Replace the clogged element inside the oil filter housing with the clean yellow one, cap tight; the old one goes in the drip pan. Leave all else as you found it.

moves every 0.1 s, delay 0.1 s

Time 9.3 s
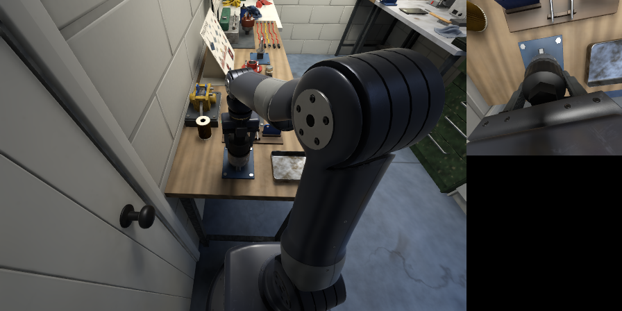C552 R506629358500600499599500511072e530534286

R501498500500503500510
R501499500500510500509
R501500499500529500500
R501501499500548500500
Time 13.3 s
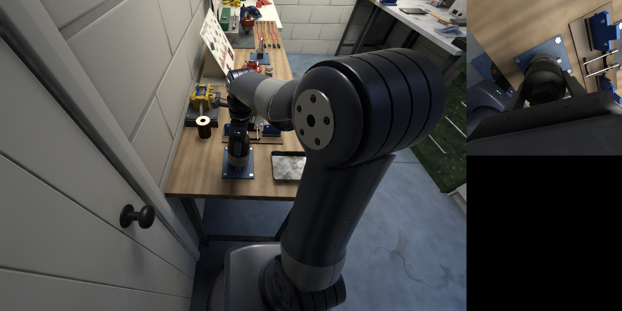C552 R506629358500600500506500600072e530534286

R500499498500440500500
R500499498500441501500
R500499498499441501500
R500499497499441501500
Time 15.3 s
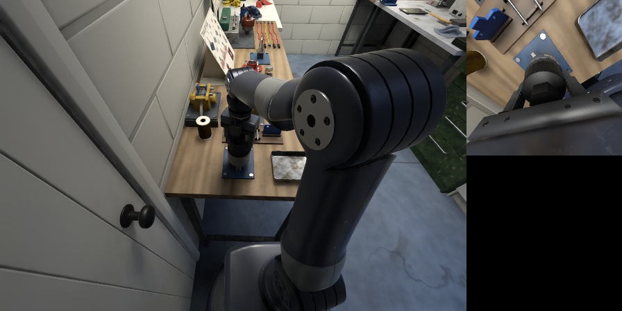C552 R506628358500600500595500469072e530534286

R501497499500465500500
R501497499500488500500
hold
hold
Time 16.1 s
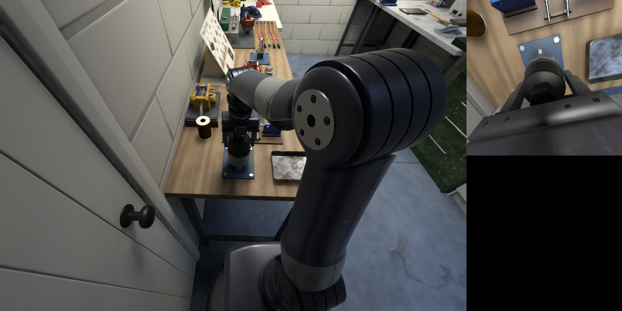C552 R506628358500600500600500498080e530534286

R501500499500557500500
R501499500500560500500
R501499500500560500500
R500500499500559500500
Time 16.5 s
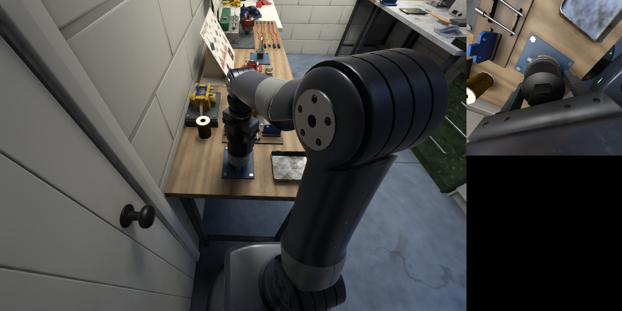C552 R506628358500600500564500424080e530534286

R500500499500558500500
R501500499499560500500
R501499500499560500500
R501499500500558499500
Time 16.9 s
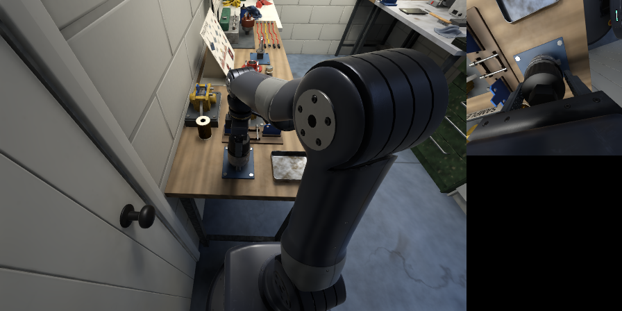C552 R506628358499600500481499402080e530534286

R500500499500559499500
R500500499500559500500
R501499500500559500500
R501499500500559500500
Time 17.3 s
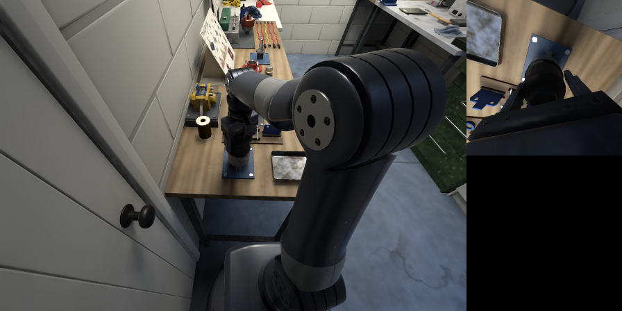C552 R506628358500600500412500452080e530534286

R501500499500560500500
R501500499500559500500
R501499500500559500500
R500499500500559500500
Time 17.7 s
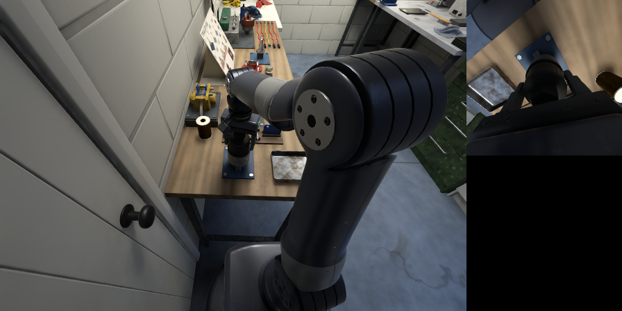C552 R506628358500600500408500538080e530534286

R500500499500560500500
R501500499500560500500
R501499500500560500500
R501499500500559500500
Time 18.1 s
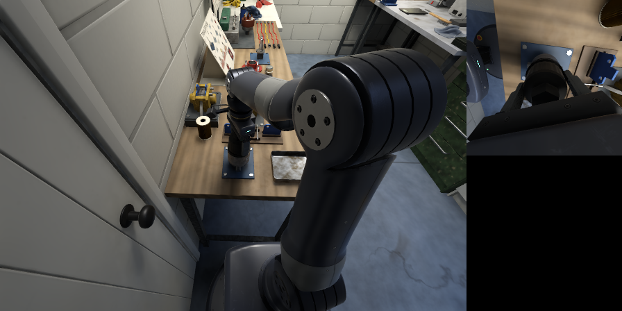C552 R506628358500600500472500596080e530534286

R500500499500560500500
R500500499500560500500
R501499499500558500500
R501499500500556500500
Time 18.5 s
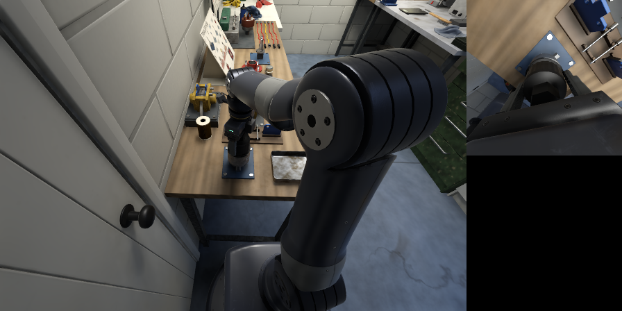C552 R506628358499600500557501582080e530534286

R501499500500535500500
R501500500500512500500
R501500499
hold
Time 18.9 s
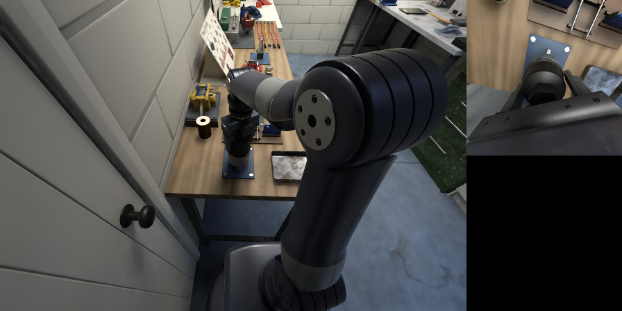C552 R506628358499600500586501551080e530534286

hold
hold
R500499500500496500460
R500499500500490500460
R501499499500471500460
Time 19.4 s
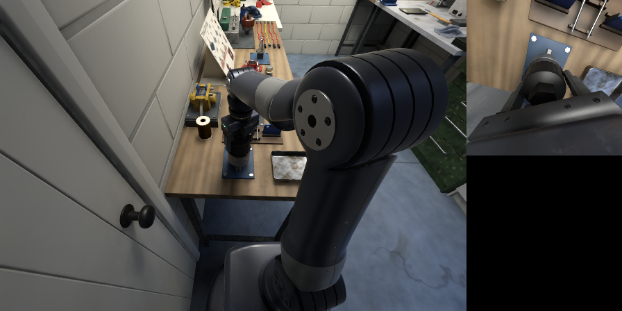C552 R506628358499600500584501555075e530534286

R501499499500452500460
R501499499500443500490
R500499499500442500490
R500499499500441500490
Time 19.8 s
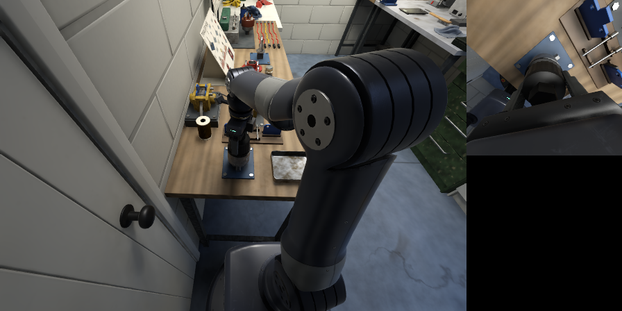C552 R506628358500600500528500596073e530534286

R500499498500440501500
R500499498500441501500
R500499498500441501500
R500499498500441501500
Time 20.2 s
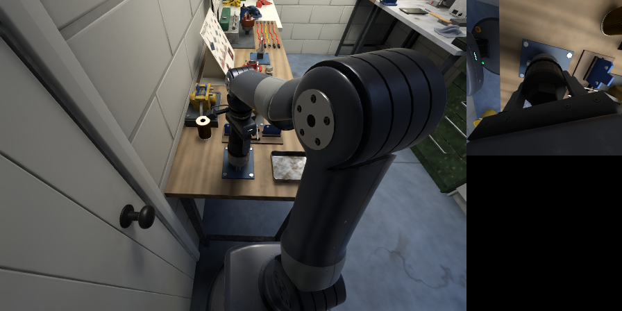C552 R506628358500600500443500582073e530534286

R500499498500441501500
R501499497500441501500
R501499497500440501500
R501499497500441501500
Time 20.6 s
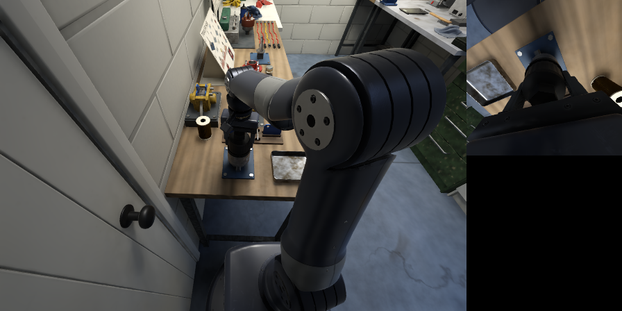C552 R506628358500600500400500508073e530534286

R501499497499440501500
R501499497499440500500
R502499497499441500500
R502499497499441500500
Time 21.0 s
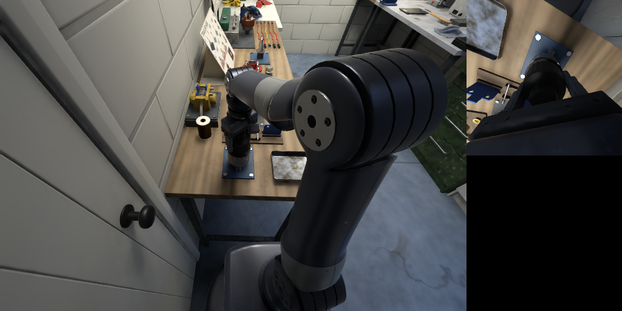C552 R506628358500600501432501427073e530534286

R502500498499441500500
R502500498499440500500
R502500498499440500500
R502500498499441500500
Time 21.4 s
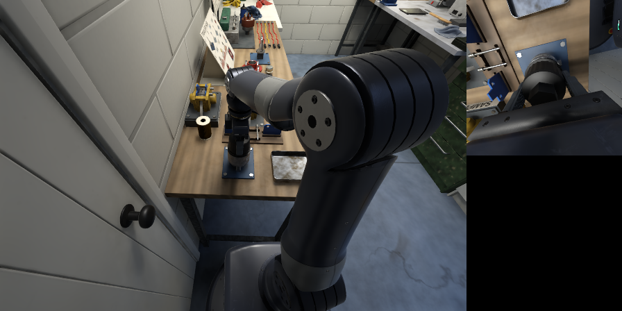C552 R506627358500600501513501401073e530534286

R502499498499440500500
R502499499499440500500
R502498499500441499500
R502497499500441499500
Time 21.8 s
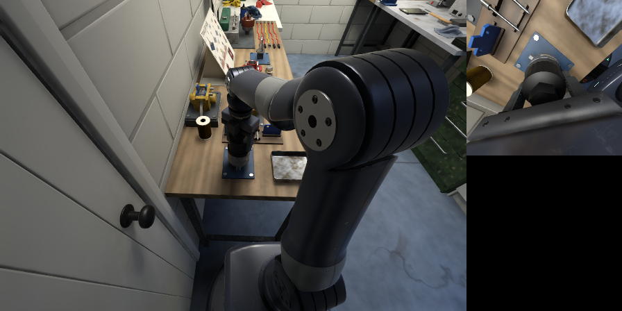C552 R506627358499600500586501448073e530534286

R502497499500445500500
R502497499500465500500
R501497499500487500500
hold
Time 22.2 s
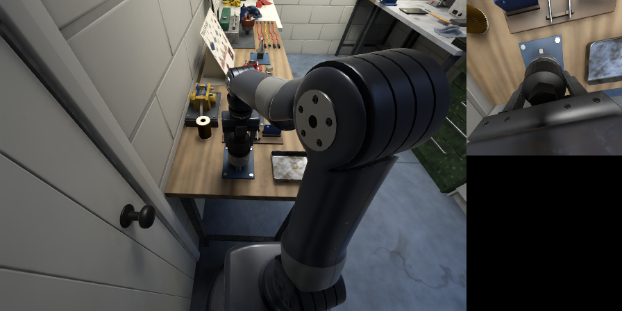C552 R506627358500600500600500509073e530534286

hold
R501498499500503500510
R501500499500509500507
R501500499500528499500
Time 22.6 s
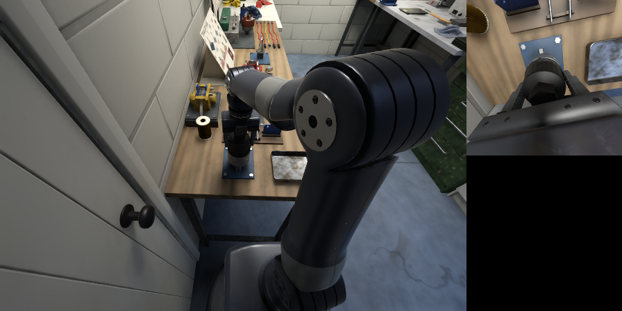C552 R506627358500600500600500507081e530534286

R501501500500547499500
R501500500500554500500
R501500499500556500500
R500499499500557500500
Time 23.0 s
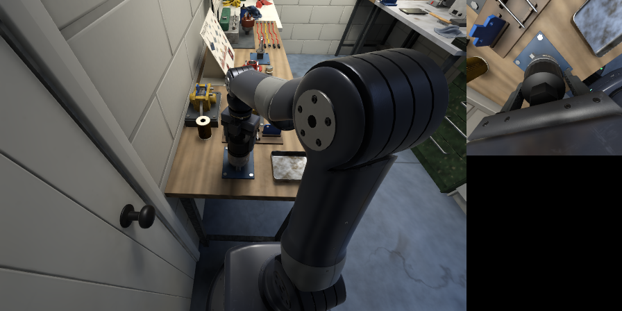C552 R506627358500600500582500442080e530534286

R500499499500556500500
R501500500500555500500
R501500500500553500500
R501499500500533500500
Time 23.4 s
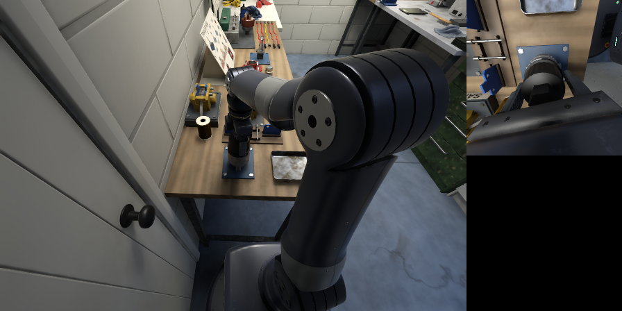C552 R506627358500600500512500401080e530534286

R501499499500512500500
hold
hold
R500500500500500500460
R500500500500500500460
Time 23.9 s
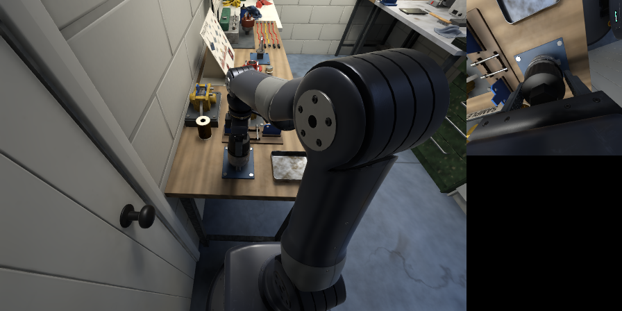C552 R506627358500600500492500400080e530534286

R500499500500500500460
R501499498500500500490
R501499498500496500490
R501498498500475500490
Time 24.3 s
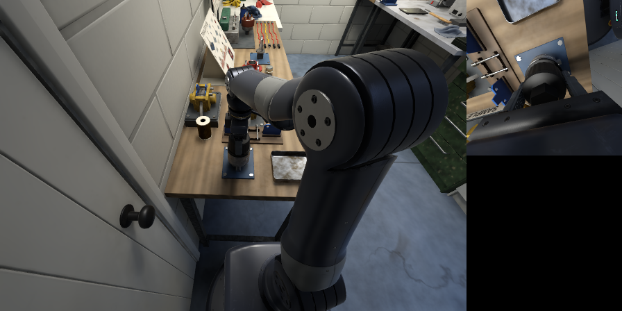C552 R506627358500600500492500400072e530534286

R501498498500454500500
R501497498500444500500
R501496498500440500500
R501496498500440500500
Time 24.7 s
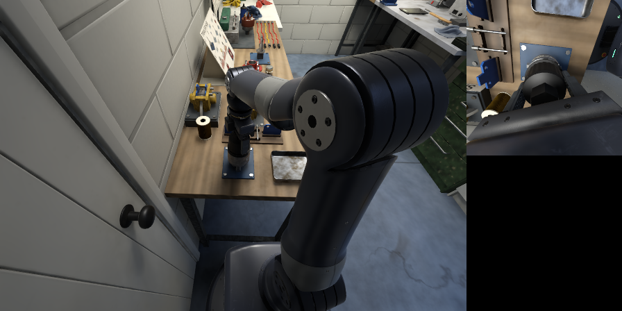C552 R506627358500600500546500411072e530534286

R501496498500440500500
R501496498500441500500
R501496497500445500500
R501496497500465500500
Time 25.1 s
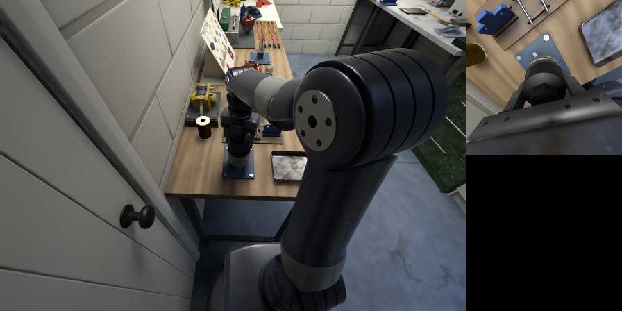C552 R506627358500600500598500479072e530534285

R501499498499487500500
hold
R501499500
R501498500
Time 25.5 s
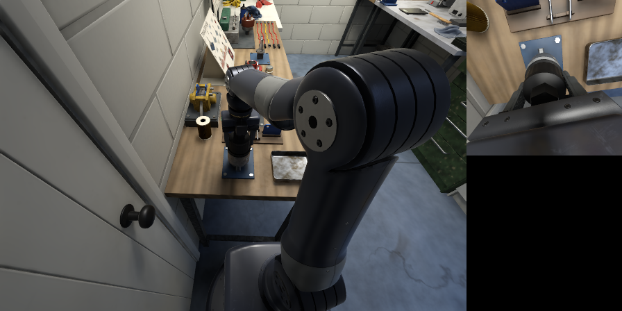C552 R506627358500600500599500510072e530534286

R501492500
R501483499
R501469499
R498458499
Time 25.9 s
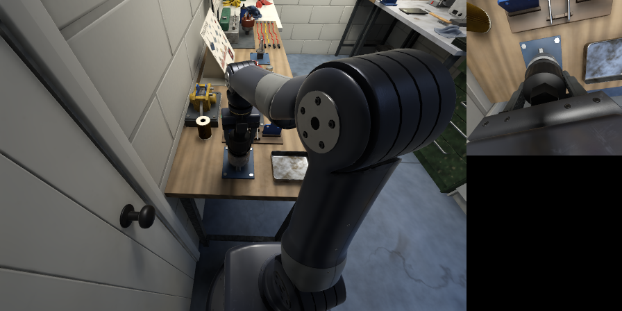C552 R506623358500600500599500510072e531534284

R487460495
R473469491
R460484488500501500500
R452496485
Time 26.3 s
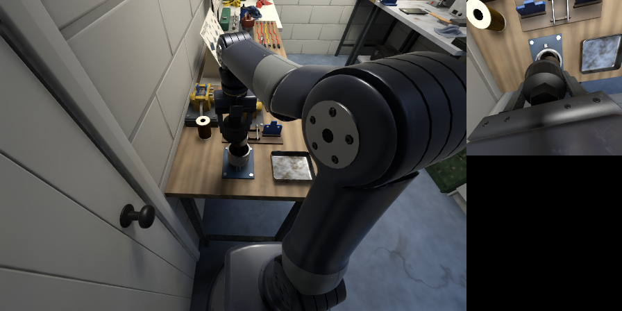C552 R500607356500600500599500510072e531533280

R451504484500501501500
R452508484500501501500
R460519487500501501500
R470532491
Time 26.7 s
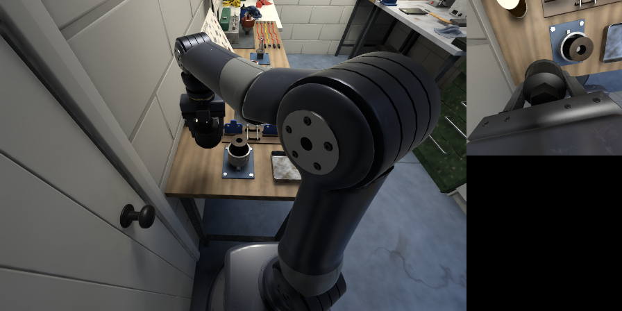C552 R479608350500600500600500508072e525534281

R484544495
R496549498500501500500
R501551499
R502549499
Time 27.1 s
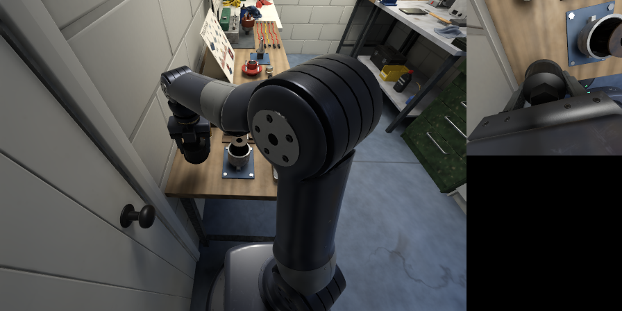C552 R471626347500600500600500507072e518536286

R502543499
R502533500
R501520500
R501511499
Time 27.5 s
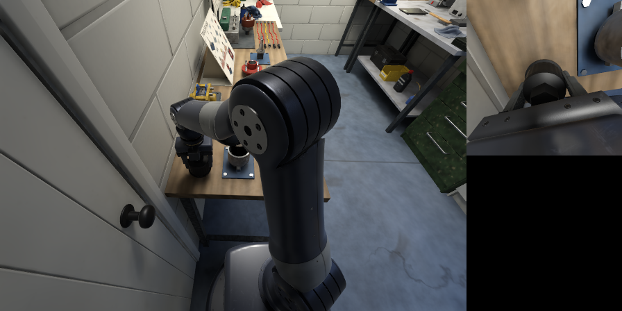C552 R471645347500600500600500507072e514540292

R501504499
hold
hold
R501500499500500500510
R501499499
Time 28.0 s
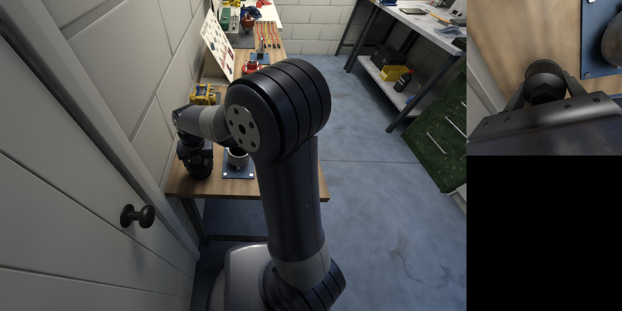C552 R471648347500600500600500507072e513541294

hold
hold
R501499500
hold
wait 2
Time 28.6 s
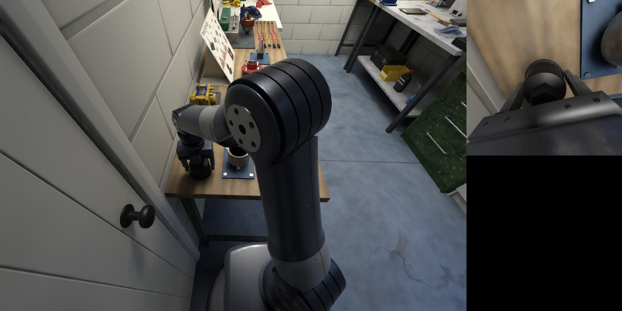C552 R471648347500600500600500507082e513540293

R501493500
R501484500
R501470500
R501460499
R501454499
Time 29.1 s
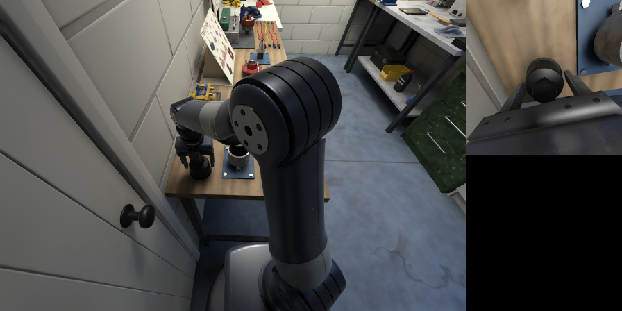C552 R471641347500600500600500507082e515539291

R502451500
R512455503500503500500
R524463507500506500500
R536478511500509500500
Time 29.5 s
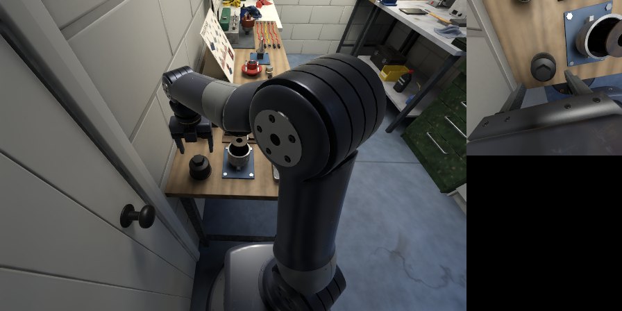C552 R473621348500600500600500505082e521535284

R545491514500512500500
R549498514500513500500
R549500514500513500500
R546506513500512500500
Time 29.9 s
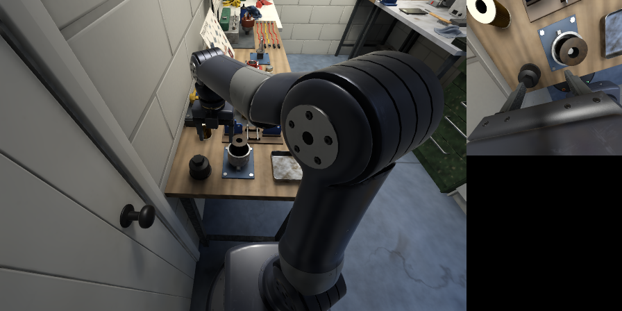C552 R490615353500600500599500489082e527533282

R540514511500510500500
R523525507500506499500
R509533502500502499500
R501528500
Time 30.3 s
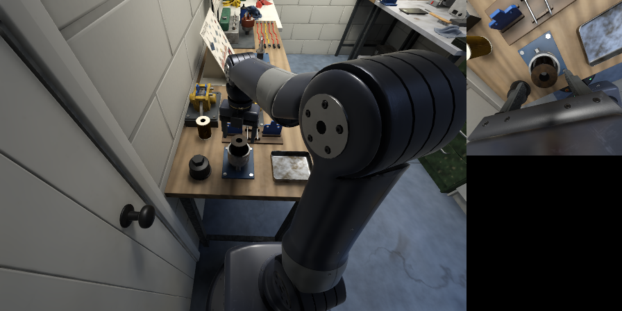C552 R506621358500600500597500475082e531534284

R500518499
R500509499
hold
hold
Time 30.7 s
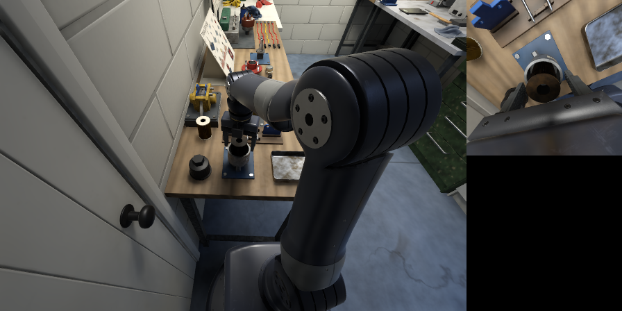C552 R506630358500600500597500475082e530535287

hold
R501499500500500500460
R501499500500500500460
R501500500500500500460
R500500499500500500460
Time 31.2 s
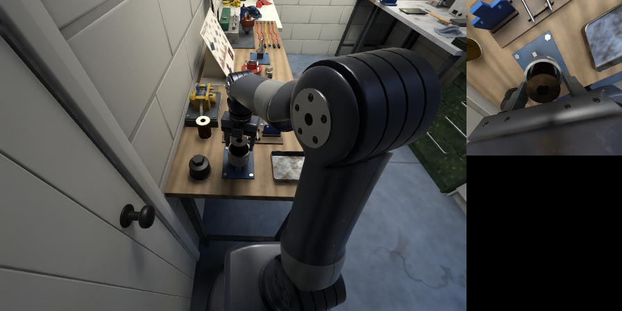C552 R506630358500600500597500475069e530535287

R500499499500500500460
R501499499500500500460
R501499499500500500490
R501499499500500500490
R501495499500500500490
R501488499
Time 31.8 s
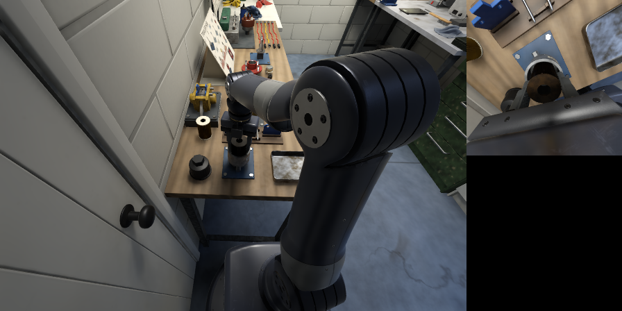C552 R506630358500600500597500475054e530535287

R501476499
R501464500
R501457500
R501452500
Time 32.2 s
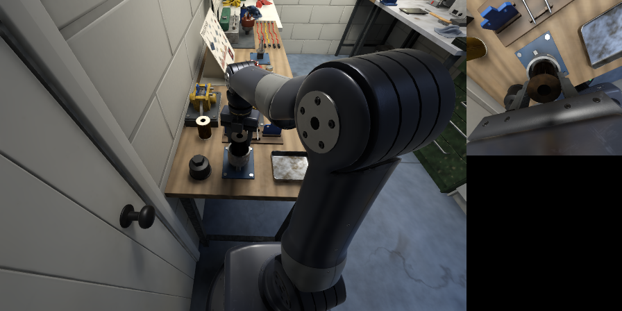C552 R506623358500600499597500475054e531534284

R509455498501502500500
R522465496500506500500
R537486495499510500500
R548499494500513500500
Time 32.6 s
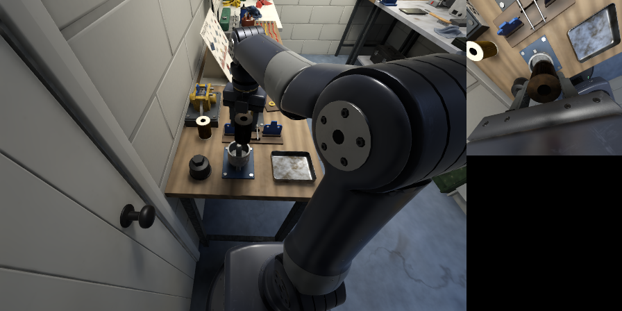C552 R510605357500600500596500471054e534532278

R554503493500515500500
R555503492500516500500
R556504492500516499500
R555504492500515499500
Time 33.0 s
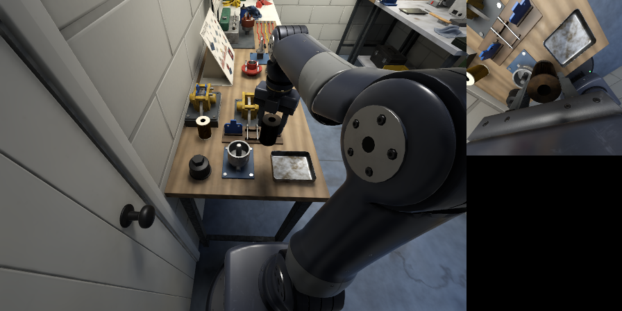C552 R532605355499600500587501451054e538531273

R550512493500514500500
R542526494500512500500
R528538496500507499500
R513545498500503499500
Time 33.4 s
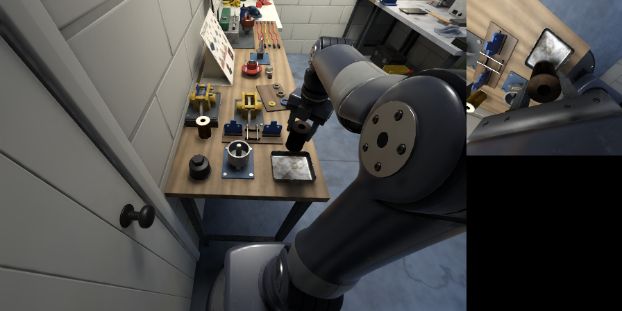C551 R551601356499600501575501434054e538521276

R503540500
R500529500
R500516499
R500506499500500500500
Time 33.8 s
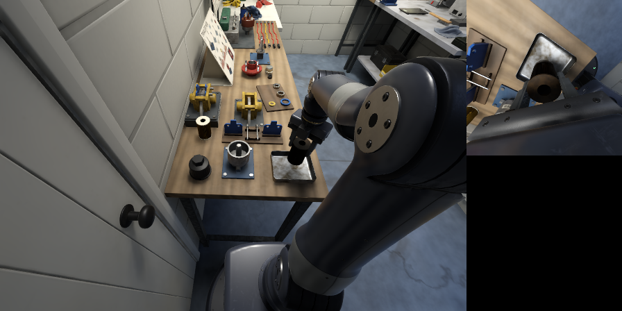C552 R556628351500600500573500432054e542532278

hold
hold
R500505500
R500512500
